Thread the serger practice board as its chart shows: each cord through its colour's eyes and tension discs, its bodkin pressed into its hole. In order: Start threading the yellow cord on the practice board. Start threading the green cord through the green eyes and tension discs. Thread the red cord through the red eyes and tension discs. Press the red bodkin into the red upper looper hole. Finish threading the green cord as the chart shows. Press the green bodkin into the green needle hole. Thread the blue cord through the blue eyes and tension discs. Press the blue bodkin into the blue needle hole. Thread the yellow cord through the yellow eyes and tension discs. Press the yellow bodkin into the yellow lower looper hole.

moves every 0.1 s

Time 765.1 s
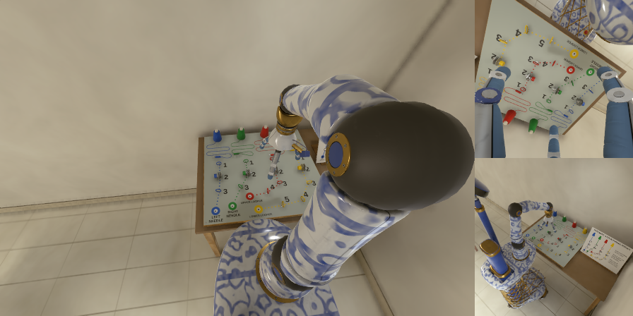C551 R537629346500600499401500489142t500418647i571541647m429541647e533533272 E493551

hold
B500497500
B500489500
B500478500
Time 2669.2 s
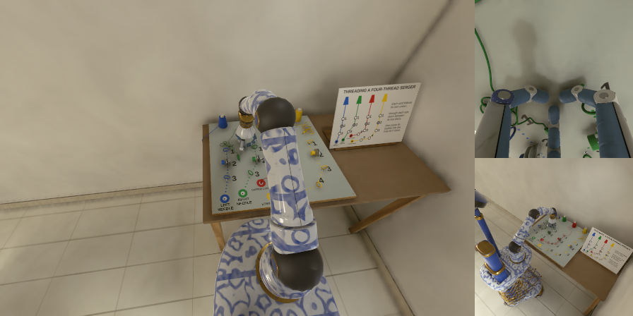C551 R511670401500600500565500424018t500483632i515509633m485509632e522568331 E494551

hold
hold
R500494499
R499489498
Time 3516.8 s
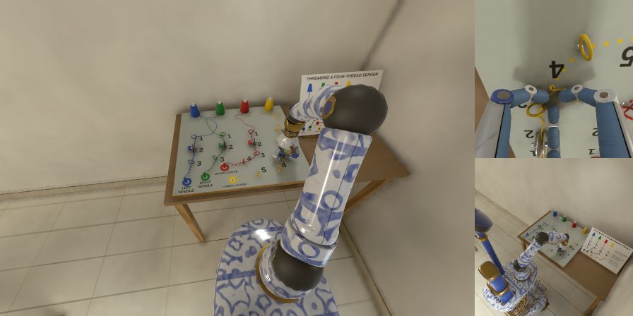C551 R555661376500600500409500542019t500483632i516508633m485508633e551550312 E494551

R499504499
hold
R499504499i509507507
hold
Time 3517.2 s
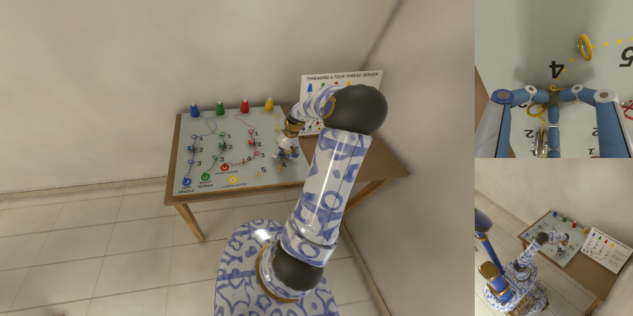C551 R555661376500600500409500542019t500483632i516509634m485508633e551550312 E494551

R499504500i508507506
R499503500
Ri506506505
hold
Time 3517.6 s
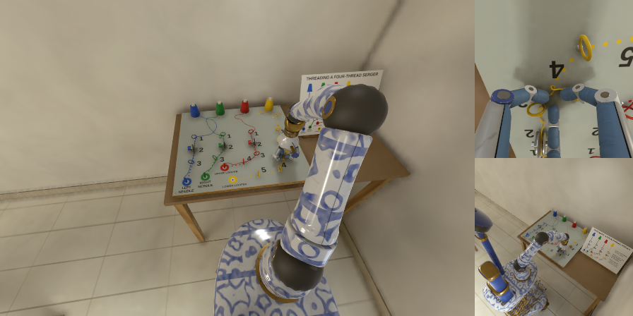C551 R555661376500600500409500542020t500483632i518509635m485508633e551550311 E494551

R499503500i504506504
hold
R499502500i503505503
Ri502505503
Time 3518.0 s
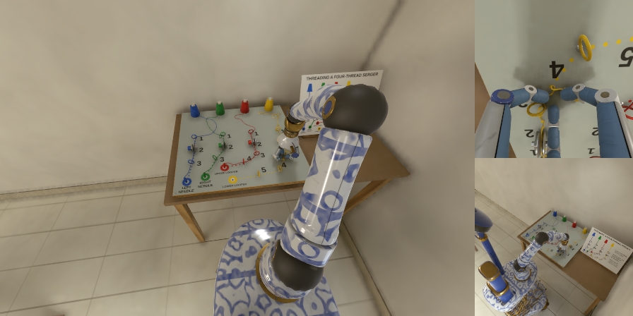C551 R555661376500600500409500542020t500483632i518510635m485508633e551550311 E494551

Ri501505502
Ri501504502
R499501500i500503501
hold
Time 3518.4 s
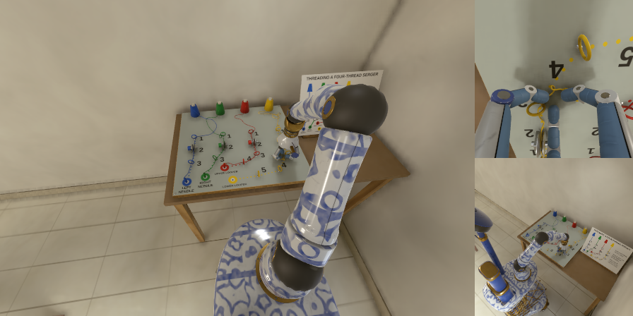C551 R555661376500600500409500542020t500483632i517511635m485508633e551550311 E494551

Ri500502500
R500500499i500501500
Ri500499500
hold
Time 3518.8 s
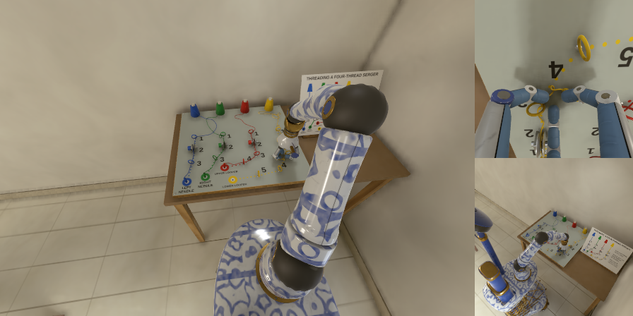C551 R555661376500600500409500542020t500483632i516512634m485508633e551549311 E494551

R500499500i499497499
Ri499497498
Rt500498500i500499498m498501500
R500497500
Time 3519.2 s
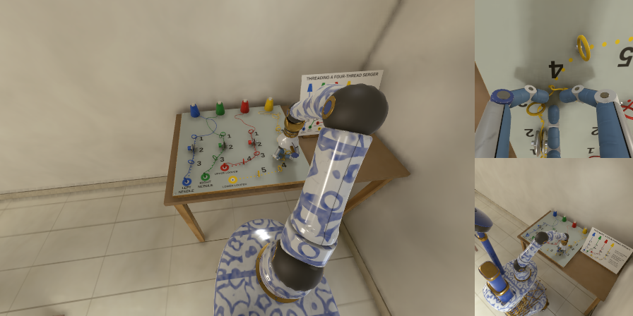C551 R554661376500600500409500542020t500482632i516509633m484508633e551549311 E494551

R500494500
R500492500
R500492500
R500492500
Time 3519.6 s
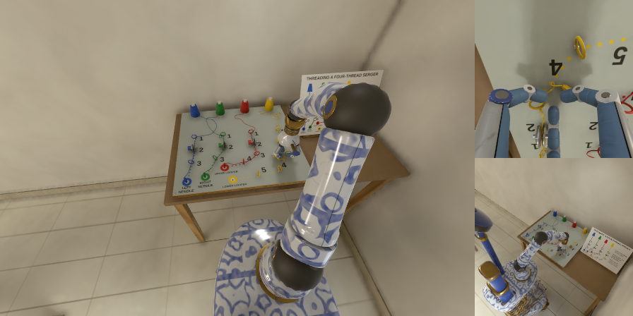C551 R554657376500600500409500542022t500481632i516510632m483509633e550548309 E494551

R500493500
R500496500
hold
hold
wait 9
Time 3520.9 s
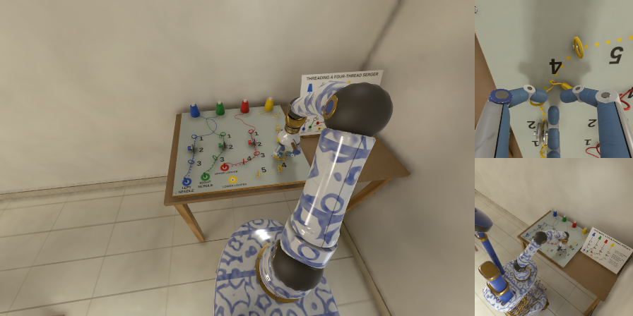C551 R554656376500600500409500542022t500481632i516510632m483509633e550548309 E494551

R499498500500507499500
R499496500499515498500
R498497499498518497500
R498498499498518496500
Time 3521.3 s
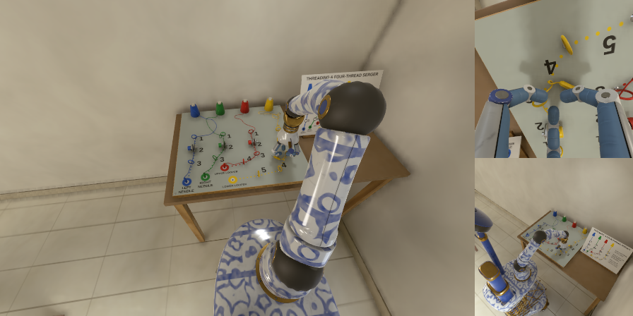C551 R554655375504600498421504561022t500481632i516510632m483509633e547547309 E494551

R498499499499518496500
R498500499499518496500
R498500499499518496500
R498500500500518496500
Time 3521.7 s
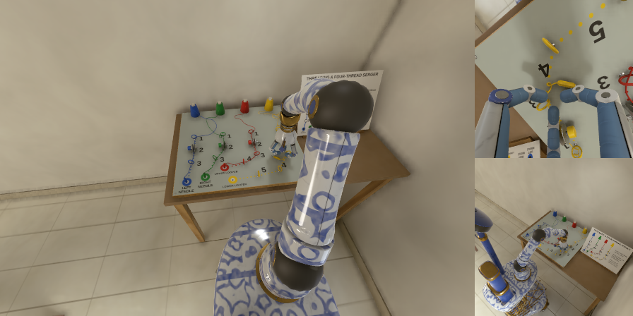C551 R553655375509599495441509580022t500481632i516510632m483509633e543548310 E494551

R498500499500517496500
R498500499500517496500
R498500500500518496500
R499500499500518496500
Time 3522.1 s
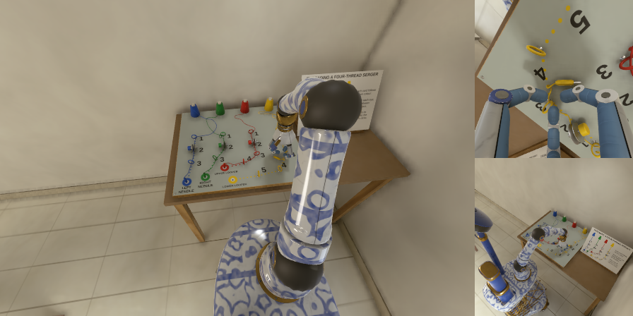C551 R553655375513599492465512593022t500481632i516510632m483509633e540548312 E494551

R498501499500518495500
R498501499501517495500
R498501499501517495500
R498500499501517495500
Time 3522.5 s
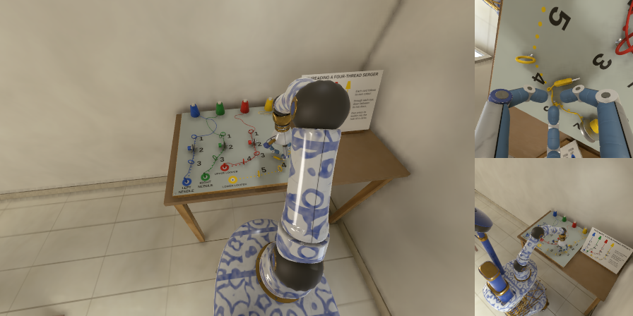C551 R552655374518598489492513599022t500481632i516510632m483509633e536549313 E494551

R498500500501518495500
R499500500502518495500
R499501499502517494500
R498501499502517494500
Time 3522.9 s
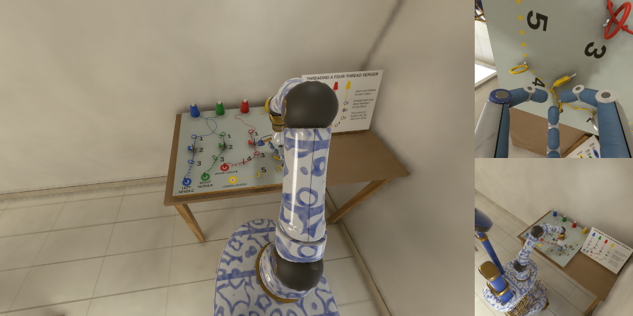C551 R552655374523596486520509598022t500481632i516510632m483509633e532550315 E494551

R498501499502517494500
R498501499502517494500
R498501499503517494500
R498501499503517494500
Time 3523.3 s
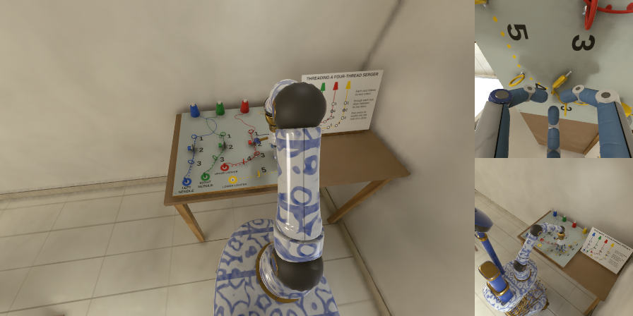C551 R551656373528595483545502589022t500481632i516510632m483509633e528551316 E494551

R498501499503517494500
R498501500503517494500
R498500499504516494500
R499501499504516493500
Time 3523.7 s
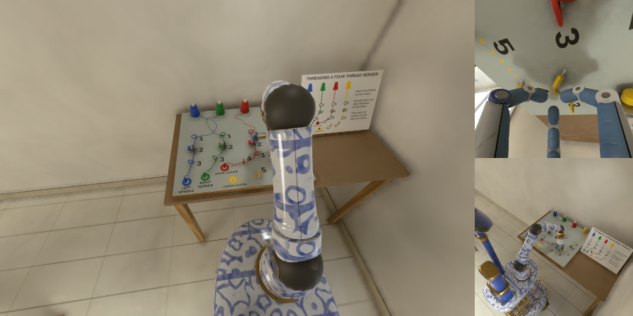C551 R550656373532593481566493575022t500481632i516510632m483509633e524553317 E494551

R498501499504517493500
R498501500504517493500
R498501499504516493500
R498501499504515494500
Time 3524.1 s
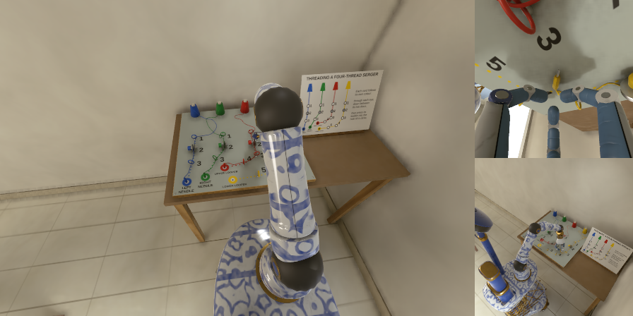C551 R550656373537590478581481555022t500481632i516510632m483509633e519555319 E494551

R499501500503509496500
R500500500
hold
hold
hold
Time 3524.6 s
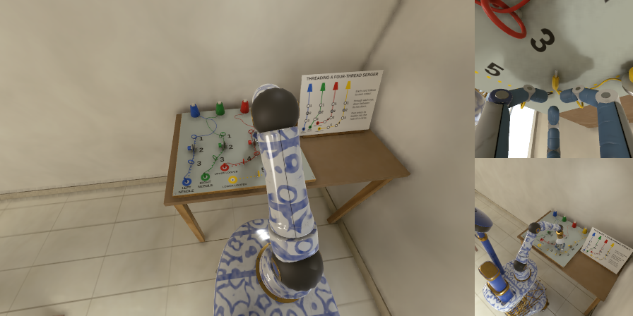C551 R549656373538590478583478551022t500481632i516510632m483509633e518556319 E494551

R501504499500502500500
R502508498500503500500
R503510498500503500500
R503509498500503500500
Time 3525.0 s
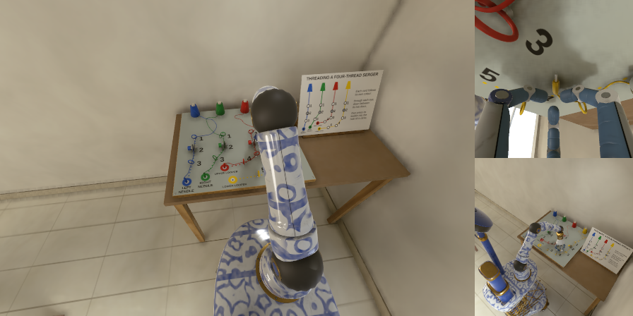C551 R550660372537590476585478547022t500481632i516510632m483509633e518557321 E494551

R502505499
hold
hold
R499503500500499500500
R498506501500498500500
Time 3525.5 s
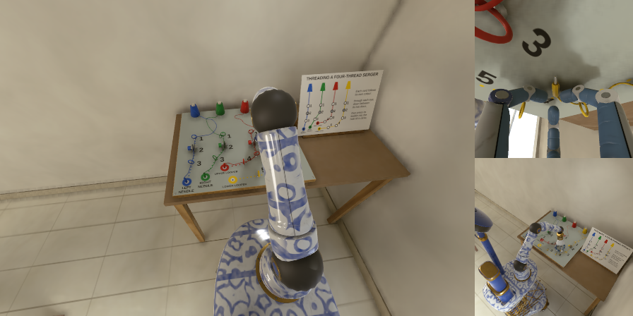C551 R550661372537590476586478547022t500481632i516510632m483509633e518558321 E494551

R498507501
R499506501500499500500
hold
Rt500499502
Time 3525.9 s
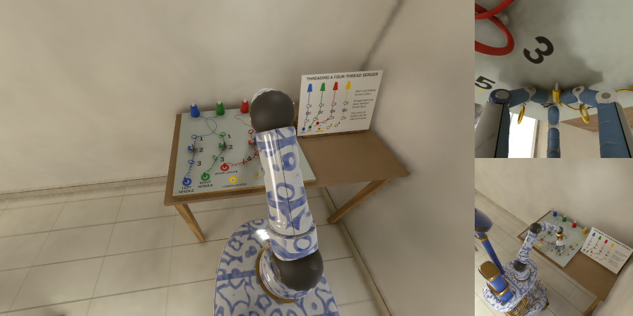C551 R550663372537590476585478548021t500482631i515510632m483509633e518559322 E494551

Rt500498502i502499501
Rt500498503
Ri503498502
Rt500497503
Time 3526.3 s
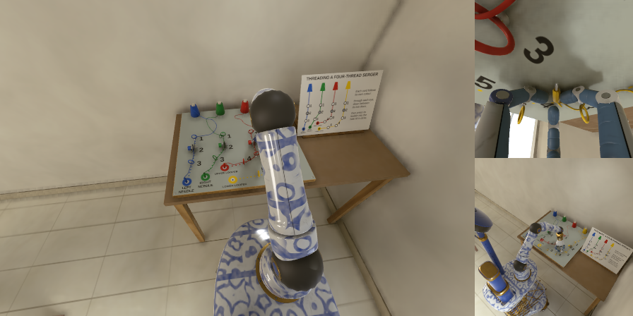C551 R550663372537590476585478548021t500482631i515510632m483509633e518558322 E494551

Rt500497503
hold
R500503500t500496503i504498502
R500501500t500497503i503498502m501500500
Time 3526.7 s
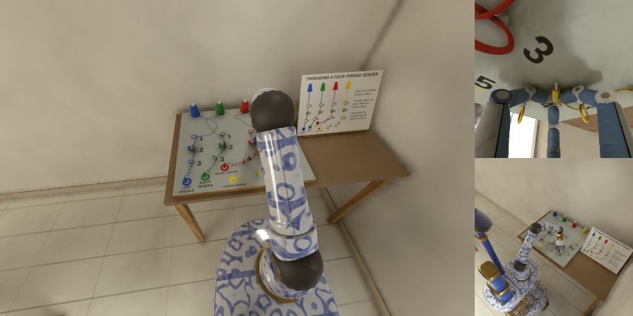C551 R550662372537590477585478548021t500482632i515509632m483509633e518558322 E494551

R500500500t500503502i497497501m505498500
Rt500504501
Rt500505500i495498500
Rt500501499i498499499m501499499
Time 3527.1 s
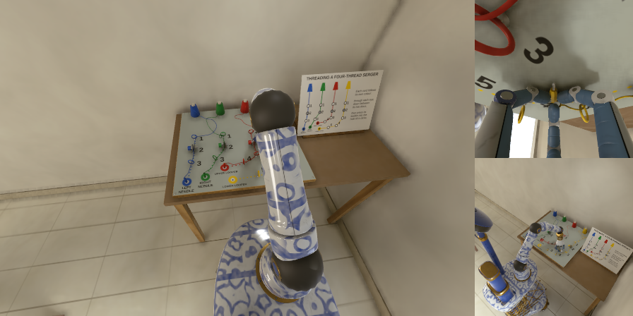C551 R550662372537590476585478548012t500486633i512507633m488507633e518558322 E494551

Rt500501499i497498498m502498498
Rt500501499
hold
Rm501500500
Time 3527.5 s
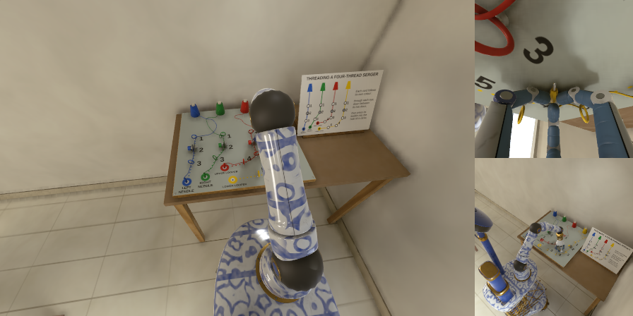C551 R550663372537590476585478548010t500486632i511507632m489506631e518558322 E494551

Rm501500500
hold
hold
R501498500
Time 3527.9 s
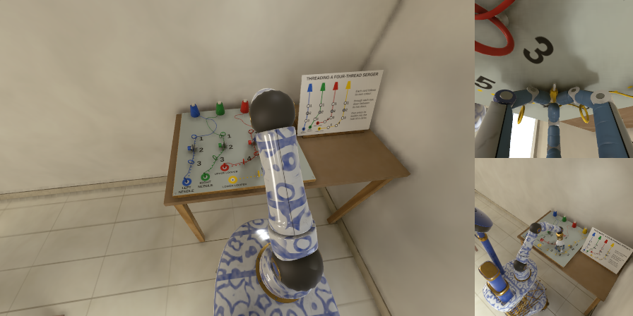C551 R550662372537590476585478548010t500486632i511507632m490506631e518558322 E494551

R501495500
R500494500
R500493500
R500493500
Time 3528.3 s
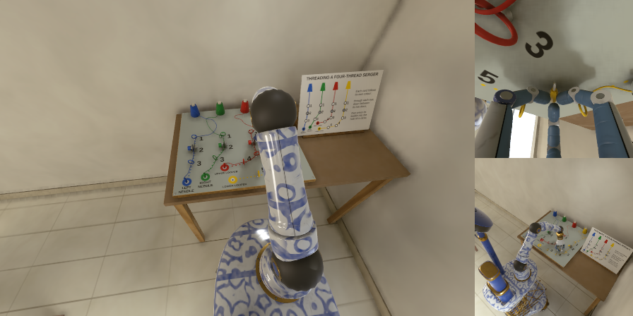C551 R550660372537590476585478548010t500486632i511507632m490506631e518557321 E494551

R500493500
R500495500
hold
hold
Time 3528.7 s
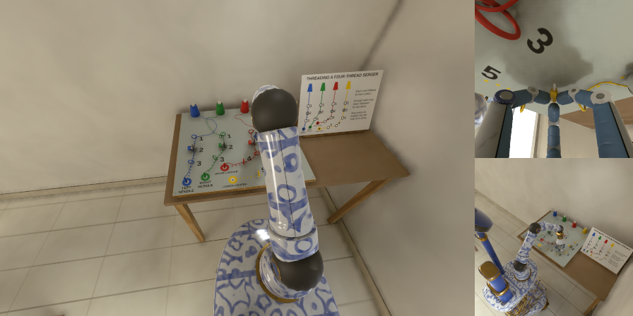C551 R550658372537590476585478548010t500486632i511507632m490506631e518557320 E494551

R500499499500499500500
R500496499500493502500
R500492498501487503500
R501490497501484504500t500502499i500498500
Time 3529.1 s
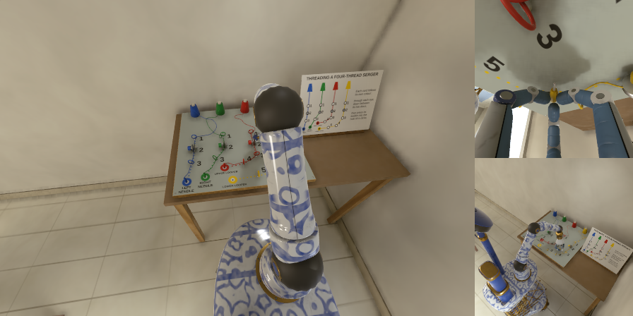C551 R550656372537591482578480559010t500486632i511507632m490506631e519554317 E494551

R501490497501483505500
R501491497501483505500
R501491497502483504500
R502491497502483504500
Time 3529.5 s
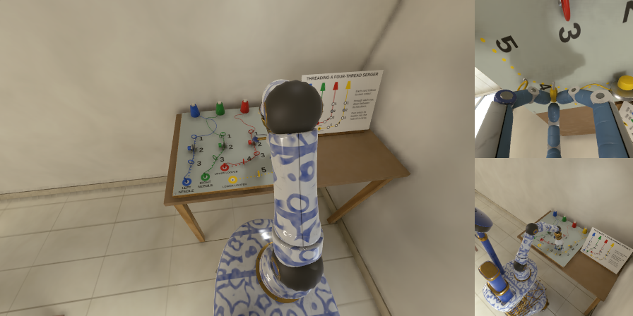C551 R550652371534594493561483577010t500487632i512506633m490506631e523547310 E494551

R502491496501483505500
R503491496500482504500
R503491496500483504500
R504492495499483504500i498498498m501500500
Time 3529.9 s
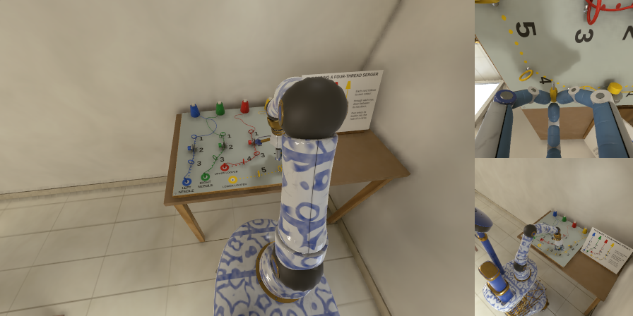C551 R552649369528596502540486591010t500487632i512506633m490506631e527542302 E494551

R504492495498483504500
R504492495498483504500
R505492495498483504500
R506492494498483504500
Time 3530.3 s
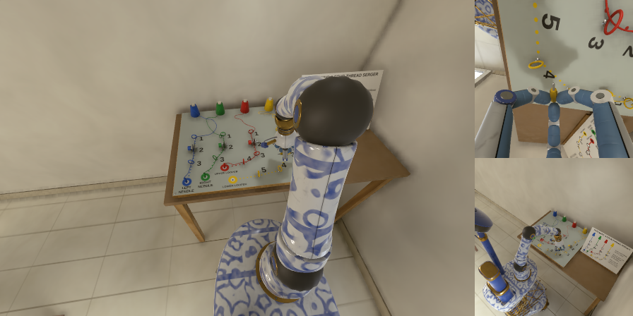C551 R553645367521598506515491598009t500487632i511506632m491506631e532539297 E494551

R505493494498483504500
R505493493498483504500
R505493493498483504500
R506493494498483504500
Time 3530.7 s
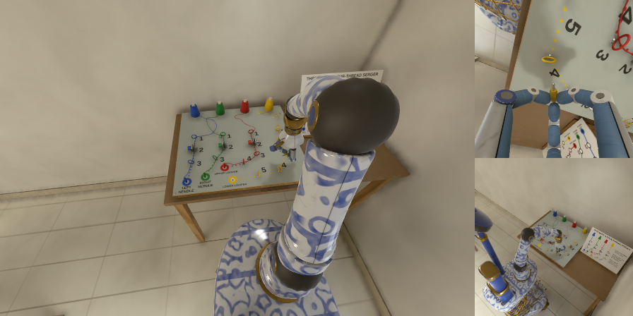C551 R555642364513599508490494599009t500487632i511506632m491506631e535537292 E494551

R505493494498482504500
R505492493497482504500
R505492493497483503500
R506491493497483503500
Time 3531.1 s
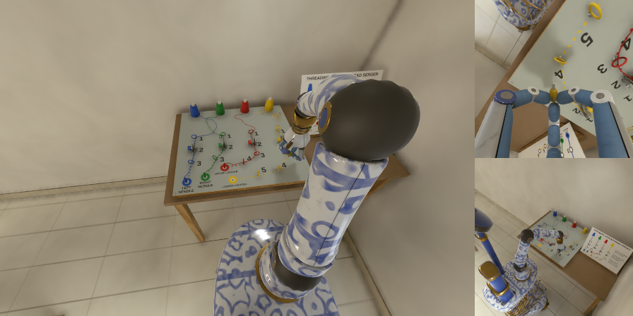C551 R557639361506600506464496593009t500487632i511506632m491506631e537536289 E494551

R506490491497483503500
R506489491497483502500
R505489491496484501500
R504489491496484501500
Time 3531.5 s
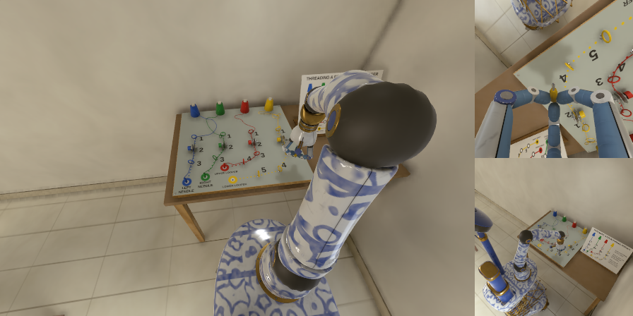C551 R559634357502600502442499581009t500487632i511506632m491506631e539535286 E494551

R504488491496484502500
R504488491496486502500
R504488491497488501500
R503488491497490500500
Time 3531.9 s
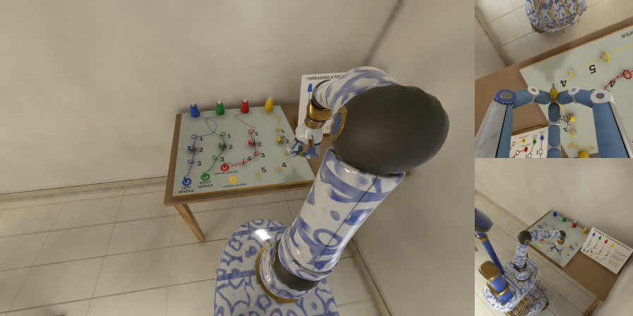C551 R561629353499600498426501568009t500487632i511506632m491506631e539535283 E494551

R502489491497492500500
R502491493498493500500
R502493494499495500500
R501496497499497500500
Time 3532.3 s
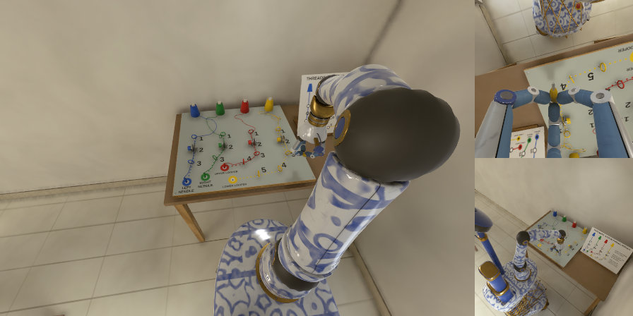C551 R562625350499600495420502560009t500487632i511506632m491506631e538534280 E494551

hold
R500500500
hold
hold
hold
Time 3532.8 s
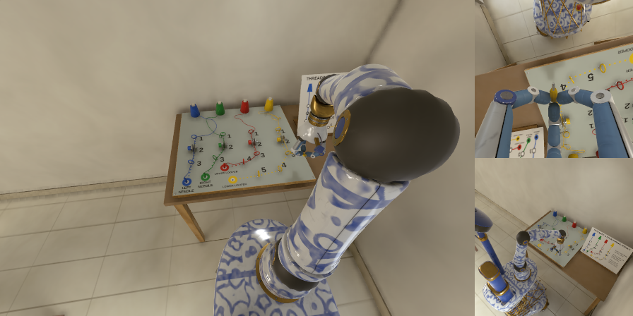C551 R562625349500600495420503560009t500487632i511506632m491506631e538534280 E494551

R496498499500503500500
R492496497500505500500
R489495496500507500500
R488495496500508500500
